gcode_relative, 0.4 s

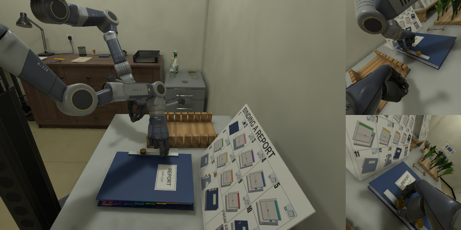R 509 -45 61, 0 -1 -100, 12 -99 1, 19, tips 14 28 125, 24 62 126, 6 62 126, -10 43 56, -22 42 51. L 370 144 98, -21 -21 -96, -85 52 7, 0, tips 15 -42 124, 22 -51 126, 4 -49 125, -12 -51 122, -28 -53 109. Base. Camera 519 -672 561, 4 88 -48, 100 -4 1

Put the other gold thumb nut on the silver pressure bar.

T1 G91 G1 X-0.2 Y-0.5 Z0.2 A0.0 B0.2 C15.0 S34.5
T1 M100 (thumb) 0.2 -8.9 0.1
T1 M100 (index) 0.2 11.1 0.2
T1 M100 (middle) 0.4 12.1 0.2
T1 M100 (ring) 0.3 -0.4 1.7
T2 G91 G1 X0.0 Y0.0 Z0.0 A0.0 B0.0 C0.0 S0.3
